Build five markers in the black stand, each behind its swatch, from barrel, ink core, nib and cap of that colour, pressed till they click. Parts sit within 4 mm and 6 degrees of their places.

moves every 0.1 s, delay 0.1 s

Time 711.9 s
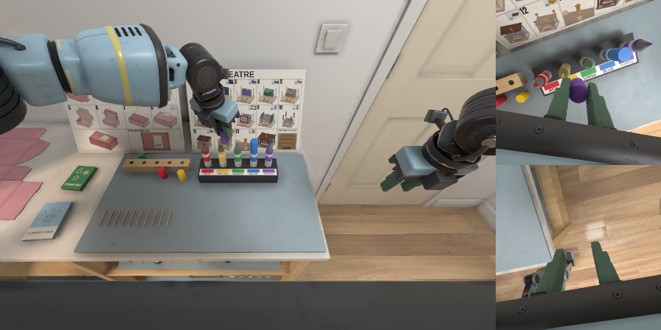C550 R584597317500598518600500500036e642548256 L487598363514597520584499446023e418529304 E500550

L553495507501509500500e547507506
L552499507501509499500e548510504
L549503506501509499500e548512501
L539510504501508499500
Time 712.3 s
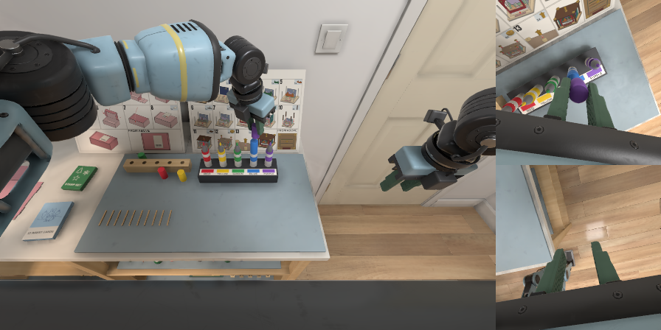C550 R584597317500598518600500500036e641548256 L512597366517597518575499433023e444534307 E500550

L526516503501506500500
L512512502501503500500
hold
L499500500
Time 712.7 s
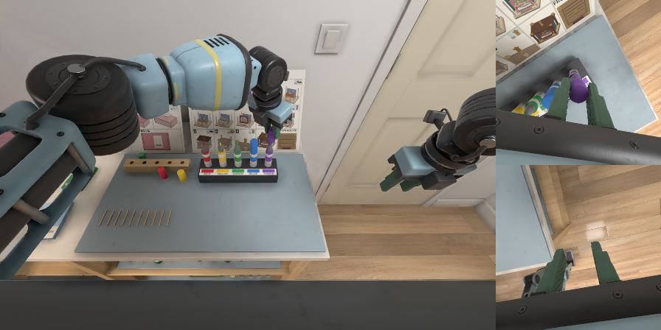C550 R584597317500598518600500500036e641548256 L519601367518597518571500429023e451538307 E500550

hold
hold
hold
L499502500
L499506500
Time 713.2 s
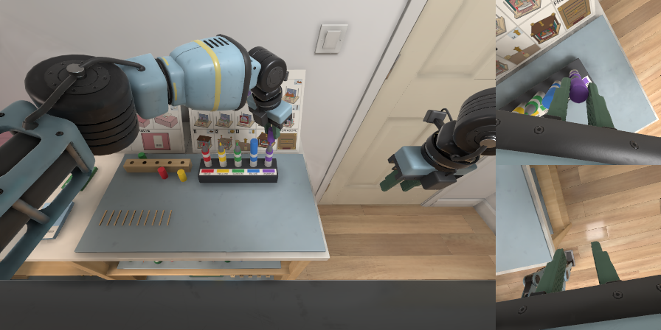C550 R584597317500598518600500500036e641548256 L519602367518597518571500429023e451538307 E500550

L499515500
L500521500
L500521500
L500518501
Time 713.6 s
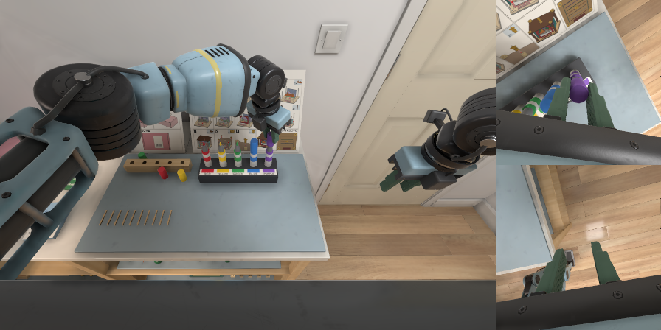C550 R584597317500598518600500500036e642548256 L518607367518597518571500429023e451541307 E500550

L500514501
L501513500
L501512500
L501516500
